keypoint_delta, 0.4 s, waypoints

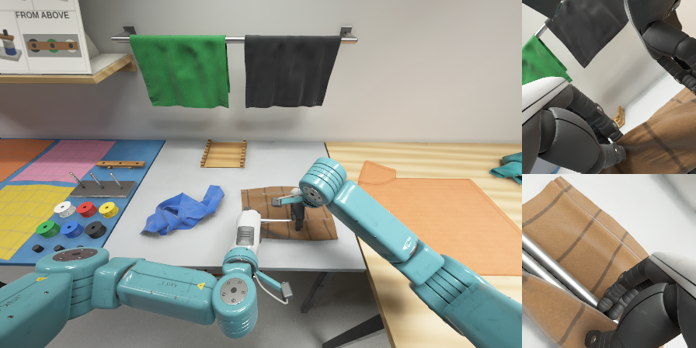R 101 493 306, 0 96 -28, 1 28 96, 24, tips 15 27 124, 21 66 126, 4 67 125. L -21 460 277, 1 81 58, -1 58 -81, 0, tips 14 -41 124, 21 -54 125, 4 -54 124. Base. Head 0 45. Camera 1290, 0 71 71, 100 0 0

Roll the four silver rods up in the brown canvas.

R500500494500506516500499496t500505500i500494500m500495500 L500500500500503496500497504t502489496i499508497m500501499 E500500
